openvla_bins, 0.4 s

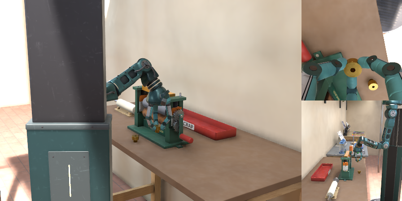R 29 103 1552, -1 98 22, -95 -8 30, 22, tips 0 -18 153, 18 10 153, -17 10 152. Base. Camera 574, 1 -97 -24

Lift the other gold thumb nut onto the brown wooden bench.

117 180 136 128 161 135 13 128 128 128 129 128 128 128 128 128 128 128 128
